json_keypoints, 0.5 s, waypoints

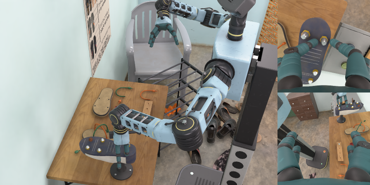R 389 -101 418, -30 80 -51, 95 24 -19, 112, tips 19 -66 131, 19 66 131, -19 66 131, -19 -66 131. L 389 436 188, 0 0 -100, -48 88 0, 23, tips 19 20 131, 19 -20 131, -19 -95 113, -19 92 115. Base. Camera -13 1266 1341, 27 -70 -66, -93 -37 0
{"right": {"points": [425.7, -197.4, 479.1, 326.5, -116.4, 430.7, 451.9, -85.3, 405.1], "thumb": [18.6, -65.9, 131.2], "index": [18.6, 65.7, 131.2], "middle": [-18.6, 65.7, 131.2], "ring": [-18.6, -65.7, 131.2]}, "left": {"points": [389.5, 435.6, 307.7, 378.7, 454.5, 187.7, 399.7, 416.5, 187.7], "thumb": [18.7, 19.8, 131.2], "index": [18.6, -19.8, 131.1], "middle": [-18.6, -94.7, 112.8], "ring": [-18.6, 91.9, 115.0]}, "base": [0.0, 0.0, 0.000]}

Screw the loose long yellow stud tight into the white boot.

{"right": {"points": [425.8, -197.3, 479.1, 326.6, -116.4, 430.7, 452.0, -85.3, 405.0]}, "left": {"points": [383.9, 442.7, 302.4, 365.2, 454.4, 182.4, 401.7, 430.4, 182.3], "index": [18.6, -20.1, 131.1], "middle": [-18.6, -95.2, 112.3], "ring": [-18.6, 91.4, 115.4]}, "base": [-0.1, 0.0, 0.000]}
